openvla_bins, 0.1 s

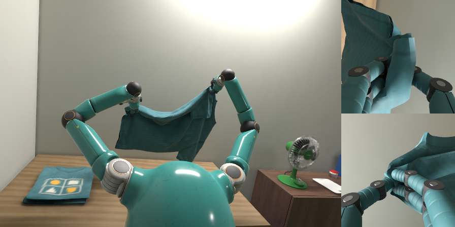R 260 -157 1365, -16 17 97, -8 98 -19, 0, tips 0 -14 144, 12 -1 145, -12 -1 144. L -210 -23 1238, -16 39 91, -21 -91 36, 0, tips 0 10 147, 12 -6 147, -12 -6 148. Base. Camera 669, 14 -97 -18

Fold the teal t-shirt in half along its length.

127 131 129 126 126 127 0 128 128 128 128 128 128 128 128 128 122 121 130 130 129 132 0 128 128 128 128 128 128 128 128 128 128 128 128
